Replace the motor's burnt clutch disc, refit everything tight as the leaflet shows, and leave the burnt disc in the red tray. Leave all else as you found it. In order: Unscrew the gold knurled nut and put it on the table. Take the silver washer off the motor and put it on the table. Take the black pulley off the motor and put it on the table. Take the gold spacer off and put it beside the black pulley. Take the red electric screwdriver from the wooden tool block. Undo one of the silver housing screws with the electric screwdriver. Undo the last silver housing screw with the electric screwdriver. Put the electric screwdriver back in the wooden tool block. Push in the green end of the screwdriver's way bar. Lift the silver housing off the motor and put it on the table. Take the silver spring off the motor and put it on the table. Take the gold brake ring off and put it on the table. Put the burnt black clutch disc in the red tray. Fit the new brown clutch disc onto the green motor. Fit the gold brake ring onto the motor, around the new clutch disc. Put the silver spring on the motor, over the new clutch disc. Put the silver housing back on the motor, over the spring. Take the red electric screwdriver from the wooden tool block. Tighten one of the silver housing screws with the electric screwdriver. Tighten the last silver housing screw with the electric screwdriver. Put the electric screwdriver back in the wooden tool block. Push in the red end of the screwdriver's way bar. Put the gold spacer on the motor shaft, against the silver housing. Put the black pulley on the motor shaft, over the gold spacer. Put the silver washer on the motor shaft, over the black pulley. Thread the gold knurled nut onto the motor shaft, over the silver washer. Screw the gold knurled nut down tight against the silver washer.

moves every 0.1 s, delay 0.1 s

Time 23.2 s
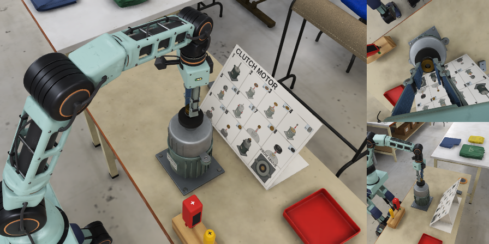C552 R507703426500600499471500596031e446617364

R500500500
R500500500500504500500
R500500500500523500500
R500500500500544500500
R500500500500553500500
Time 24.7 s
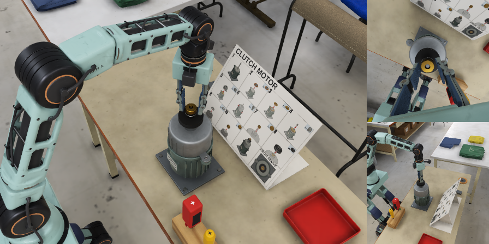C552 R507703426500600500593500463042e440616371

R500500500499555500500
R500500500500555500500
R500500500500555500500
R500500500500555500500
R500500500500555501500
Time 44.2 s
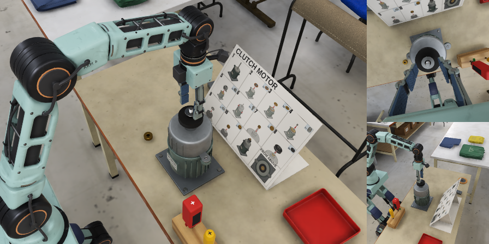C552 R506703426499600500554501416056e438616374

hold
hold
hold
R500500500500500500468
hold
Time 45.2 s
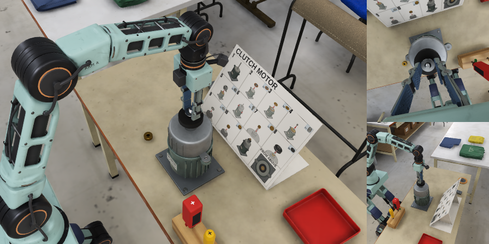C552 R507706426500600500553500415035e438616374

hold
R500498500
R500494500
R500488500
R500482500
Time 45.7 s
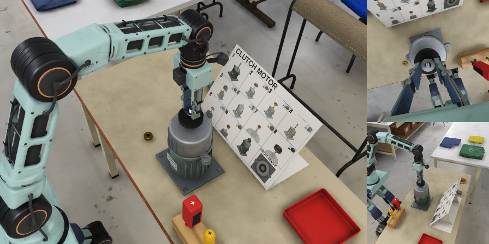C552 R507704426500600500553500415035e438616374

R500482500
R500486500
R500492500
hold
hold
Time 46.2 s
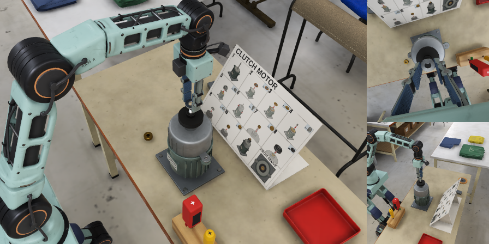C552 R507697426500600500553500415035e437616373

hold
R493498502
R484497503500501500500
R471498506499503500500
R460501508499506500500
R454512509500507500500
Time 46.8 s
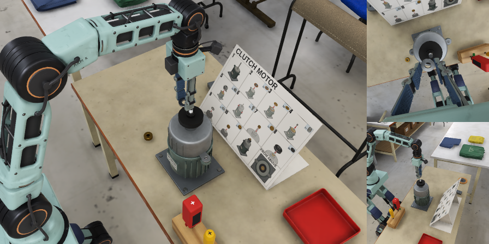C552 R500696428500600500551500414035e433614372

R454524509500507501500
R461535508500507501500
R468541506500507501500
R473547505500506501500
R478549504500506500500
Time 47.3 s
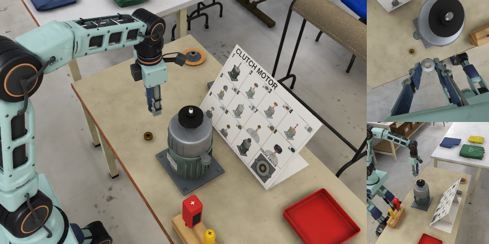C552 R478710432500600499539500408035e424611369

R482551504500506500500
R485552503501506500500
R488553502501506500500
R490553501500506500500
R492553502500507500500
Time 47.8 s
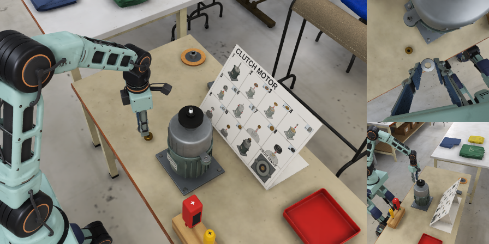C552 R468739434499600499528499404035e428615379

R494553502501507500500
R495553500501508500500
R497550500501509500500
R498539500
R499527500
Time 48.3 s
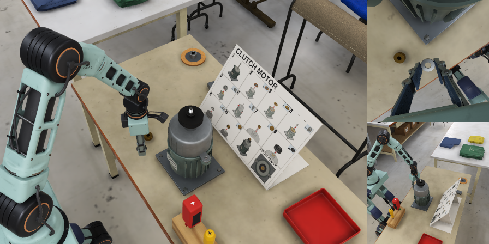C552 R465768435499600499514499401035e436626395

R500518500500500499500
R500511500
R500505500
hold
hold
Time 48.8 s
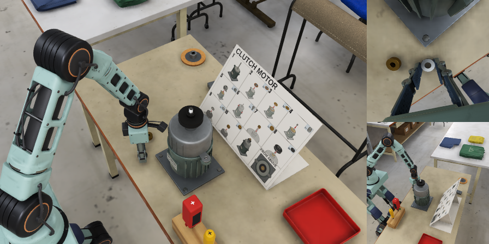C552 R465777435500600500512500401035e438631400

R500504500500500501519
hold
hold
hold
hold
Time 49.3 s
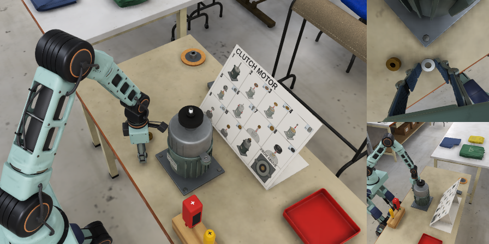C552 R465777435500600500512500401051e439631400

R500502499
R500498499
R500492499
R500479500
R501465500500499500500
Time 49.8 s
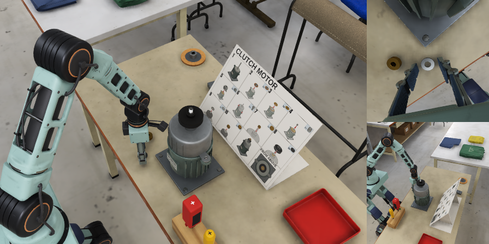C552 R465775435499600500512500401054e438630399

R502455500500498500540
R503450500500497500500
R504447500499497500500
R506447499499497500500
R508448498500496500500
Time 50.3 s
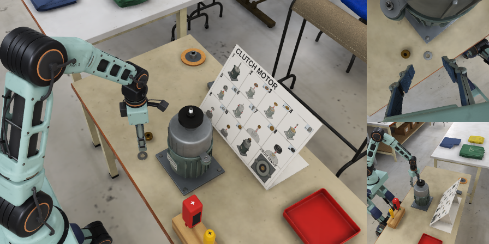C552 R466749435500600500517500401082e430618385

R511449498500496500500
R513449498499496501500
R516450497499496501500
R520452496499495500500
R524453496500494500500
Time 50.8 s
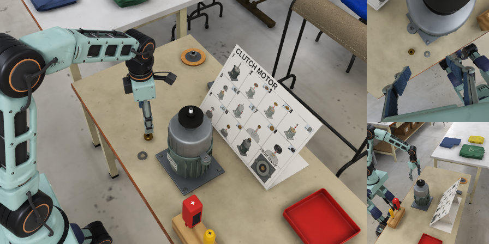C552 R473720433500600500524500403094e424612372

R530458495500494500500
R536462493499493500500
R542471492499491501500
R547482491500490501500
R546494491500490500500
